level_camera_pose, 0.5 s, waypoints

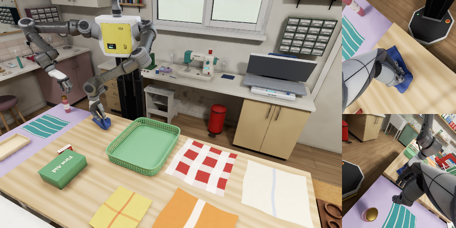R -715 626 1232, 1 100 0, 94 -1 -33, 37, tips 14 24 134, 25 77 135, 7 78 135, -11 78 131. L -427 747 1062, 50 80 -35, 65 -61 -45, 1, tips 17 -39 135, 25 -55 136, 7 -58 135, -11 -51 131. Base. Camera 1658, 1 55 83, 100 -2 0
R321657558501600500594499467037t500500500i500500500m500500500r500500500 L393687516550580465565439455001t500500500i500500500m500500500r500500500 B500500500

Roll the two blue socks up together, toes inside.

L390690516553572455555431453000t503481492i497513495m499503498r500501501
